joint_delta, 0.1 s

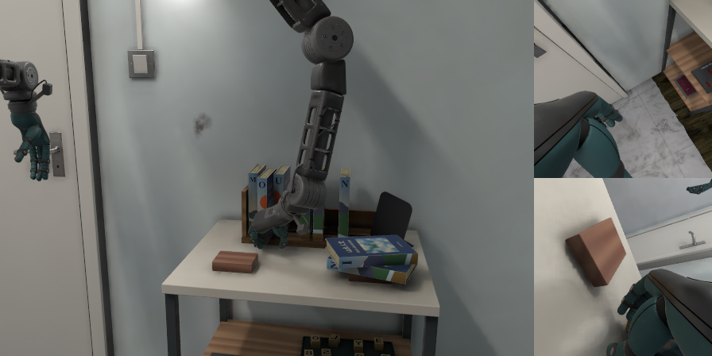R joints -2 47 -98 62 -103 -51 109, 100 -348 31, 53 -21 -82, 36 93 -1, 41, tips 15 19 124, 21 75 125, 4 74 126, -13 75 122. L joints -40 18 -6 127 12 -81 1, 171 242 246, -55 11 -83, -80 23 56, 96, tips 15 12 123, 21 -106 124, 4 -106 125, -13 -107 122. Torso joints 717. Base. Camera -1154 -115 507, 96 -17 -23, -18 -98 0

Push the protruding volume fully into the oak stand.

R521519501518497520509501t500500500r500500500 Lt500500500r500500500 B500500500
